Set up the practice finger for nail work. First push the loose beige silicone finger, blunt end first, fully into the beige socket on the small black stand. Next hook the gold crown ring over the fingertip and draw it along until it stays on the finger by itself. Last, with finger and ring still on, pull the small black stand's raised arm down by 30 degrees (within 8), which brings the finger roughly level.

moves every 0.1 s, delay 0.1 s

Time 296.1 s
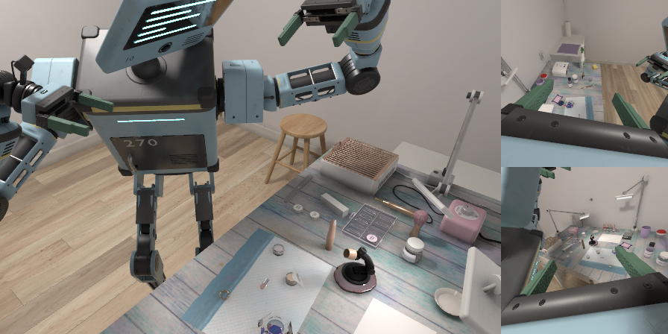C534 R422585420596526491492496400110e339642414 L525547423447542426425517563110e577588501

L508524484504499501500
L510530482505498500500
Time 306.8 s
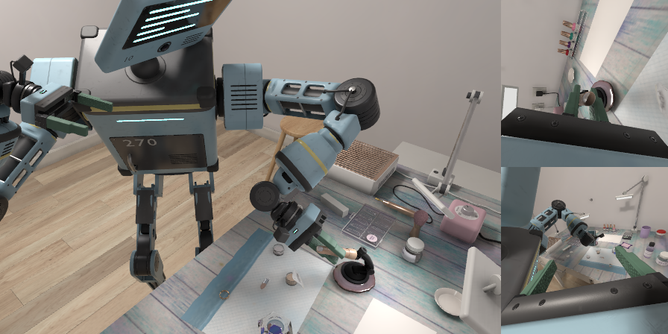C534 R421585420596526491492496400110e339642414 L551657391577549459455587519017e563589449

hold
hold
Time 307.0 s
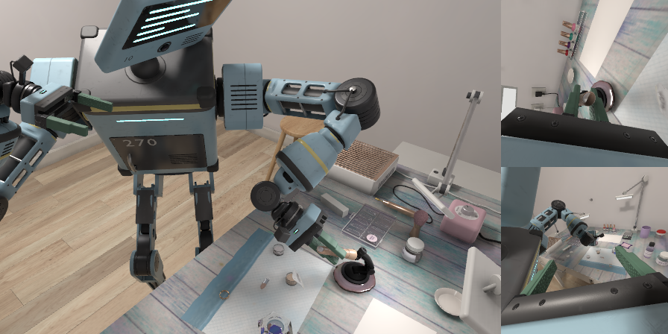C534 R421585420596526491492496400110e339642414 L551657390577549459454587518017e564589450

L508511503
hold
hold
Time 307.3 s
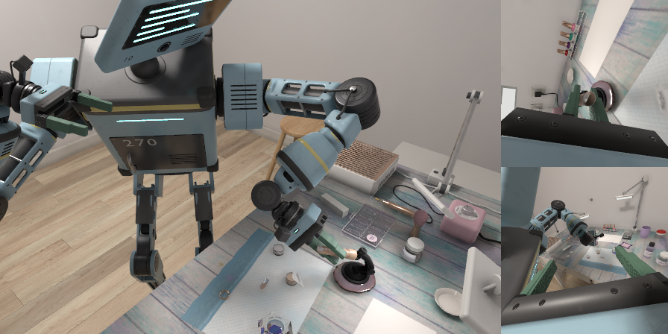C534 R421585420596526491492496400110e339642414 L551657390577549459454587518017e564589450

L507510503
L506508503501498501500
L503505502502498499500
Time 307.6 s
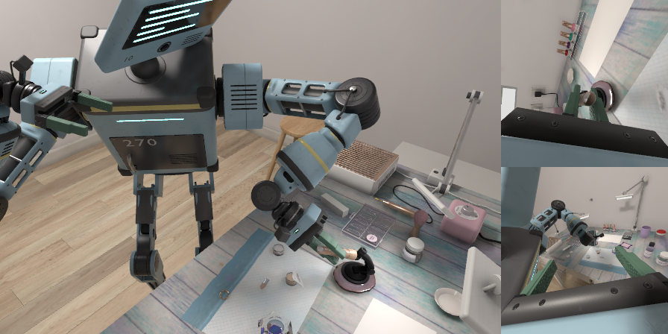C534 R421585420596526491492496400110e339642414 L551657390577549459454587518017e564589450

L500501502502499498500
L499499501502499497500
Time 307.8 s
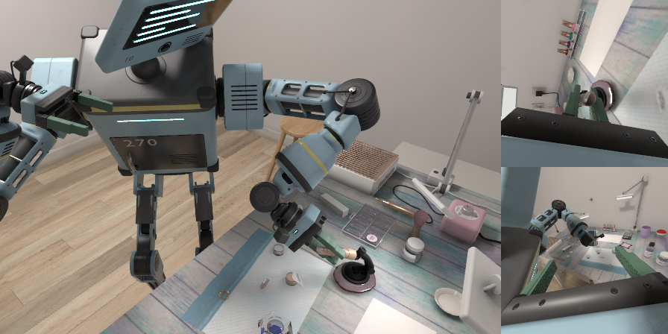C534 R422585419596526491492496400110e339642414 L551657391578548460455587519017e563589449

L499497500501499497529e495496494
L498496499e496494496
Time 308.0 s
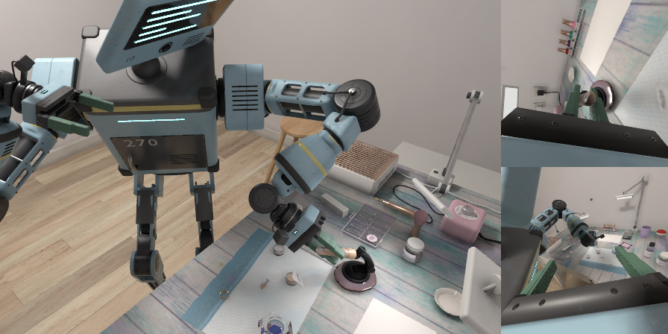C534 R422585419596526491492496400110e339642414 L551657391579548461457588520017e562589448

hold
hold
